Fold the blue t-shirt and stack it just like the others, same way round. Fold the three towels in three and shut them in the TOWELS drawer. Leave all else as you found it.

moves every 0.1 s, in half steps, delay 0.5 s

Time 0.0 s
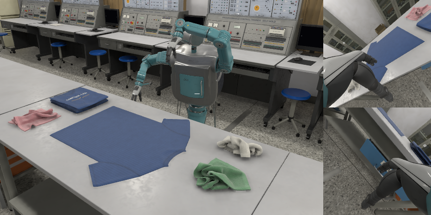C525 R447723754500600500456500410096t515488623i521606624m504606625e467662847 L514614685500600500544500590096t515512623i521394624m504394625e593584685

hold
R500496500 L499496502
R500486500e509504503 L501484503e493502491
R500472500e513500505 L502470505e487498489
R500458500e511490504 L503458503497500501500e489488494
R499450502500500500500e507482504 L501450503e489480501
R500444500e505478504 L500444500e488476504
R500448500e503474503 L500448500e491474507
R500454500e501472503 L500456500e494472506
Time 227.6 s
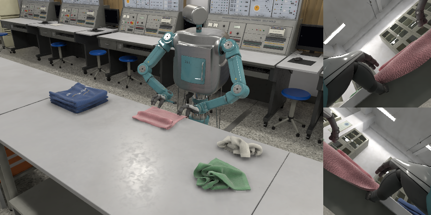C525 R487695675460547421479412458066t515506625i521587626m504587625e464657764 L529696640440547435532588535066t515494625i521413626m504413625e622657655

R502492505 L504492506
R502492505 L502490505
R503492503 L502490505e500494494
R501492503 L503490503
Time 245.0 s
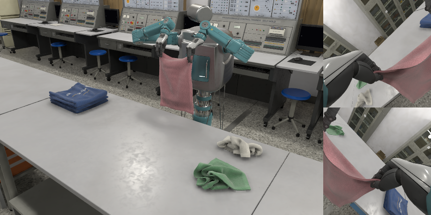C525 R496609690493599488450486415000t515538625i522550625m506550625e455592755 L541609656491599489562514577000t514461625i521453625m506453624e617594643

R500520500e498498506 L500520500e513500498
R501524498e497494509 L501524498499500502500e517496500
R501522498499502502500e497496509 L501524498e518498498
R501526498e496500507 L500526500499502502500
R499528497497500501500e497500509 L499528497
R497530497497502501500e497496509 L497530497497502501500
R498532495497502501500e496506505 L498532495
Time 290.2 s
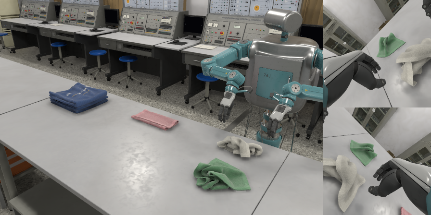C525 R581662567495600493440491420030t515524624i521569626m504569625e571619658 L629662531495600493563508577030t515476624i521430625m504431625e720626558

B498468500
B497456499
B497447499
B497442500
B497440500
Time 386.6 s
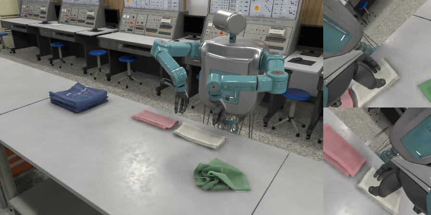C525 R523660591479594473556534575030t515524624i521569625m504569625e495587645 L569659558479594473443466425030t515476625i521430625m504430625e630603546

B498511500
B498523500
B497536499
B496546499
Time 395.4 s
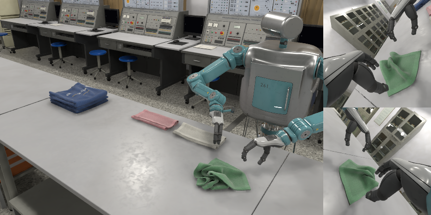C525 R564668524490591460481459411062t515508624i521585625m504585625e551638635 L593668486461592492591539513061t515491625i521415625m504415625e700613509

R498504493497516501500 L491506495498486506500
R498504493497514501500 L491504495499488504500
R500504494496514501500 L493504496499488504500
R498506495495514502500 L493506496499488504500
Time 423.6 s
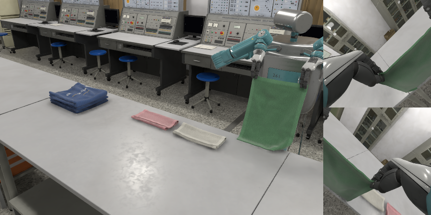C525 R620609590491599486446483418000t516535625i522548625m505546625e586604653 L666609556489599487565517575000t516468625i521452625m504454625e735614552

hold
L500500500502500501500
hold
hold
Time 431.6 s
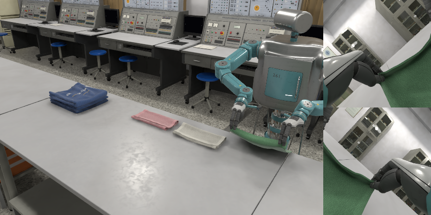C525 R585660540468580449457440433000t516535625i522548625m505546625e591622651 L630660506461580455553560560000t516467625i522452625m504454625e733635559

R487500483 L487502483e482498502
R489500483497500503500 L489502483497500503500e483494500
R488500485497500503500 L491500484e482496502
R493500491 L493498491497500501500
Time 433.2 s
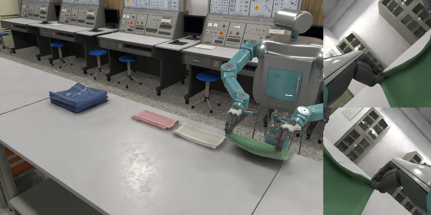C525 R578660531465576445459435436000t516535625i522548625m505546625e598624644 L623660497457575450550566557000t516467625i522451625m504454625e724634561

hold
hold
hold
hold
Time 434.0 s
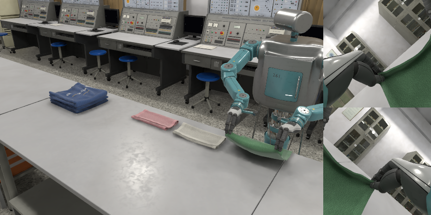C525 R578660531465576445459435436000t516535625i522548625m505546625e598624644 L623660497457575450550566557000t516467625i522451625m504454625e724634561

hold
hold
hold
R499500497 L499500497
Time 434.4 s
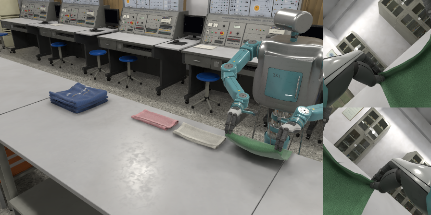C525 R578660531465576445459435436000t516535625i522548625m505546625e598624644 L623660497457575450550566557000t516467625i522451625m504454625e724634561

R497496497497500501500 L497498497
R496494494 L496494494497500501500
R492494493497502501500 L496492494497500503500
R493492491497502503500 L494494492
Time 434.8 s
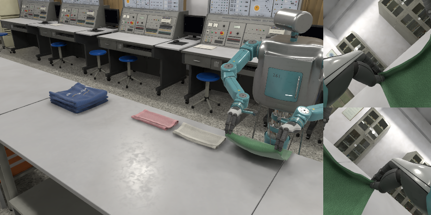C525 R578660531465576445459435436000t516535625i522548625m505546625e598624644 L623660497457575450550566557000t516467625i522451625m504454625e724634561

R494492492497500503500 L494494492499500502500
R493492496497500501500 L496494494497500501500
R495494496497500501500 L498496495497498501500
hold
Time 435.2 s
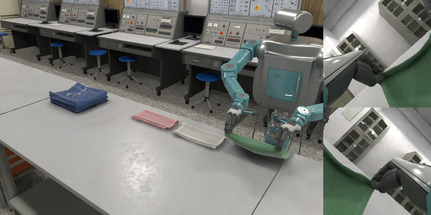C525 R577659530464574444459433438000t516535625i522548625m505546625e599624644 L622659496456574449549567556000t516467625i522451625m504454625e723634561

hold
R500500500
hold
hold
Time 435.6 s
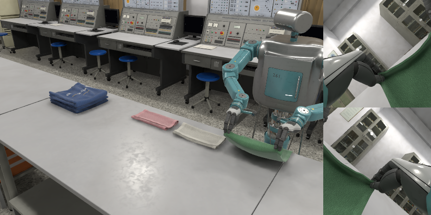C525 R576658529463573442460431439000t516535625i522548625m505546625e600624643 L621658494456573448548568556000t516467625i522451625m504454625e721634562

R500506500 L501506503
R501514503 L501512503
R503518503 L503516503499502502500
R503518503 L502518505
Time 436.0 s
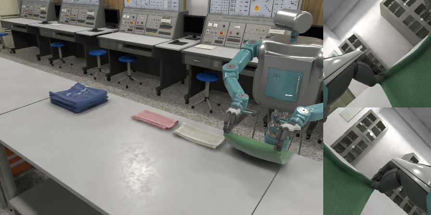C525 R576658529463573442460431439000t516535625i522548625m505546625e601624643 L621658494456573448548568556000t516467625i522451625m504454625e721634562

R504522506e499506502 L504522506
R506526508 L504526508
R505528510 L506528508497500501500
R507530511497500501500 L507530511
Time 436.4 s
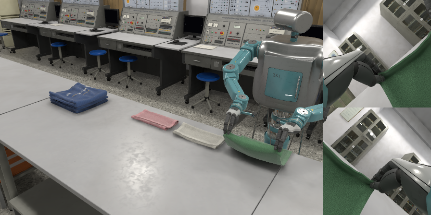C525 R576661529463573442460431439000t516535625i522548625m505546625e601625643 L622661495455573448548568555000t516467625i522451625m504454625e721635562

R508534513 L510534514499500502500
R511538517 L511536517499500502500
R514538520 L514538520497500501500e516526514
R517538525497500501500 L517538523497500501500e519526513
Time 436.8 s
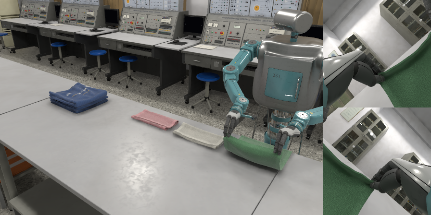C525 R577666531463573442461431439000t516535625i522548625m505546625e601627643 L623666497455572448548569554000t516467625i522451625m504454625e722639564

R520536528 L520536528e525526515
R521534531 L521532531499500502500e526526515
R523528531 L523528531
R524524534 L525526532
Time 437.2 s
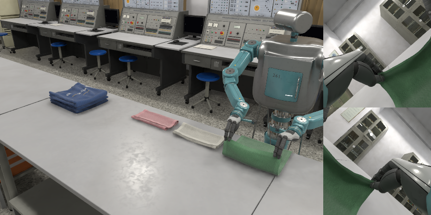C525 R580674534462572441461430440000t516535625i522548625m505546625e601632646 L625674500454571447547570554000t516467625i522451625m504454625e724645567

R524522534 L525522532
R523520531e489510519 L522518533
R522518529499500502500e490508516 L522516529
R521512526 L520514528499500502500
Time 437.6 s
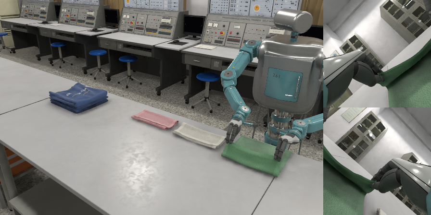C525 R585680541462571441461429441000t516535625i522548625m505546625e600637650 L630680507453571447546571553000t516467625i522451625m504454625e730650570

R517512523 L517512523
R514508522498500499500 L514510522497500501500
R512508519 L512508519
R509508516 L512506515
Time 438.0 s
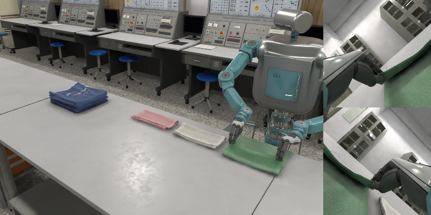C525 R590684548461570440462429441000t516535625i522548625m505546625e597640655 L635684513453570447546571553000t516467625i522451625m504454625e737654573

R510506514499500502500 L511506512
R509504511 L509504511
R506502506 L504502508
hold
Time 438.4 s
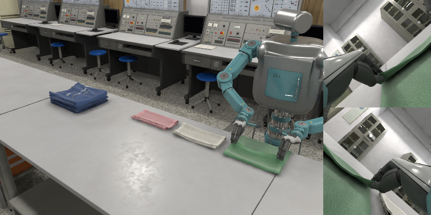C525 R592686552462570440462429441000t516535625i522548625m505546625e596642658 L638686518453569446546572552000t516467625i522451625m504454625e741657575

hold
L500500500
R500500500t503535483i496478488 Lt503465484i496524487
Rt502525489i498487493m500497496 Lt502474490i498514493m500503497
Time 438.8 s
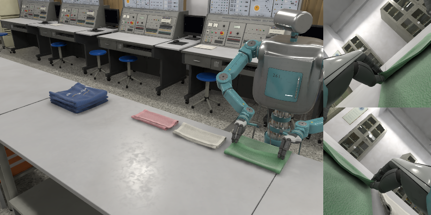C525 R594687554461570440462428442000t516535625i522548625m505546625e596643660 L639687520453569446546572552000t516467625i522451625m504454625e743658576

Rt500505497i499507500m499512500 Lt500494497i499495499m500488500
Rt499490500i500514500m499521501 Lt499508500i500482501m500480501
Rt500486500i501519501m499519501 Lt500511500i502481501m500483500
Rt500485501i501518500m500516500 Lt499512501i501482500m500485500
Rt500493500i501510500m500506500 Lt500505500i500493499m500493500
Rt500499500i500502500
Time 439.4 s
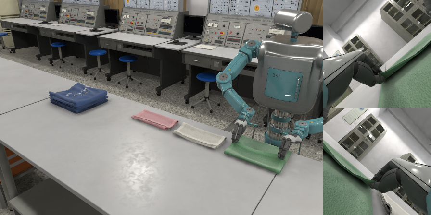C525 R594687554461570440462428442000t515537623i520553625m504552624e596643660 L639687520453569446546572552002t516465624i520448625m504448625e743658576

L502502501i500501500
hold
R503500503 L503500503
R506500506 L504498506
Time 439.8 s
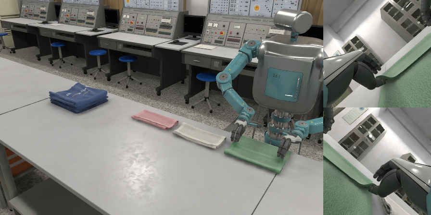C525 R594687554461570440462428442032t515523624i521570625m504570625e596643660 L639687520453569446546572552031t515476624i521430625m504431625e743658576

R507500511 L507500511e509498499
R510500514 L510500514e513498498
R512500519 L513498517
R516498522 L517498523
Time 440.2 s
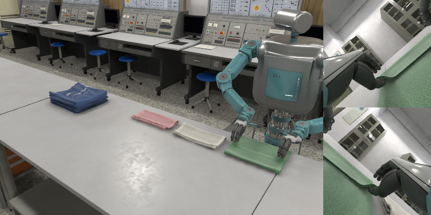C525 R594687554461570440462428442030t515524624i521569626m504570625e596643660 L640687520453569446546572552030t515476624i521431625m504430625e744658576

R519496525e492498512 L519496525
R521496526e492498512 L519496525
R519494525e492500512 L519494525
R517492523 L517492525
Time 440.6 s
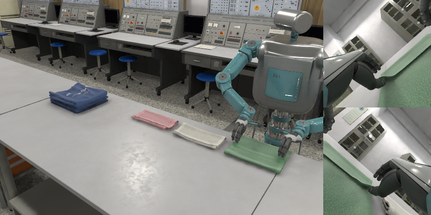C525 R597687558461570440462428442030t515524624i521569626m504570625e595644662 L642687523453569446545572552030t515476624i521431625m504430625e746658576

R516490520 L516490520
R514490520 L514490520
R511490517 L513492517
R510490514 L512492515
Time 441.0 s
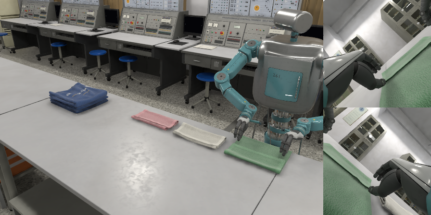C525 R600686563461570440462428442030t515524624i521569626m504570625e593644665 L646686528453569446546572552030t515476624i521431625m504430625e752658578

R509492511 L511492512
R509492511 L509490511
R507492509 L507492509
R504496506 L504496506
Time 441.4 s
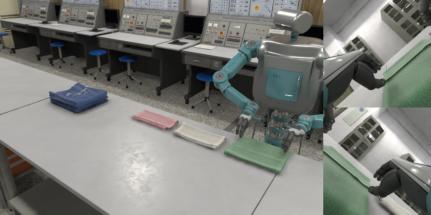C525 R604683567461570440462428442030t515524624i521569626m504570625e592644667 L649684533453569446546572552030t515476624i521431625m504430625e756658578

hold
hold
hold
R509500505497500501500t500494500i500506500m500505500 L504500508497498501500t500506500i500494500m500494500
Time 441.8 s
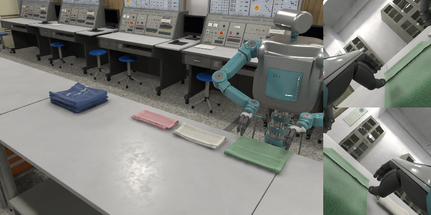C525 R605682569461570440462428442030t515524624i521569626m504570625e591644669 L651682535453569446546572552030t515476624i521431625m504430625e758658579

R515500512t500489500i500511500m500511500 L510498514t500512500i500488500m500488500
R520500515497500501500t500485500i500515500m500515500e504504501 L515498518497500503500t500515500i500485500m500485500e513500505
R518500517495502502500e504504499 L516498516497500503500
R518500515495502502500 L515500518497498503500m500495500
R519502517497500503500 L514502520495498502500
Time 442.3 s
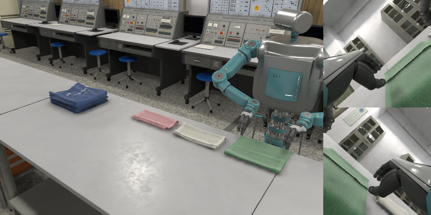C525 R606682570461569439463428442032t515523624i521570626m504571625e591644669 L652682536453569445545572552032t515477624i521430625m504429625e759658579

R517500519497500503500 L514500522495500502500
R516502520495500502500 L516502522497500503500
R517504523494500504500 L517504523496500505500
R519506525494500506500 L519506525494500506500
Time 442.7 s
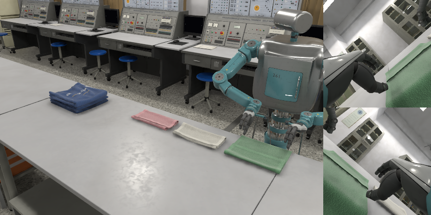C525 R610682573459566437463425445061t515509624i521585626m504585625e592646669 L655681540452566443543575551061t515491624i521415625m504415625e762658581

R520508528492500506500 L518508527492500506500
R520512528492500504500 L517512529492500506500
R518516527492500504500e511514506 L518516527494500506500e512506515
R517520525492500506500 L517520525494500506500e508504513
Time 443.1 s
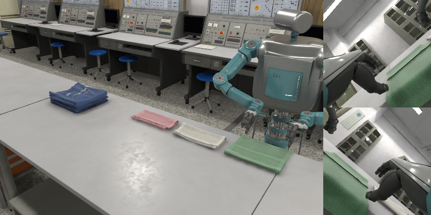C525 R614682577458563435465423447062t515508624i521585626m504585625e593648671 L658682544450564441541577549061t515491624i521415625m504415625e765660584

R514528522492500506500 L514528520492500506500
R512536519492500506500 L512534519494500506500
R508542513494500504500 L508540513494500504500
R504544506494500504500 L504542506494500504500
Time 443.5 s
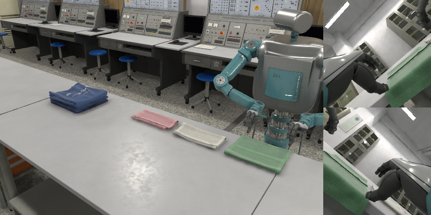C525 R618684583456558432468419451062t515508624i521585626m504585625e595652674 L662684550447558438537582544062t515491624i521415625m504415625e768661588

R499546497 L499544497
R493542491497500501500 L494542492497500501500
R489530483e514506484 L489530483
R485516476 L485516476
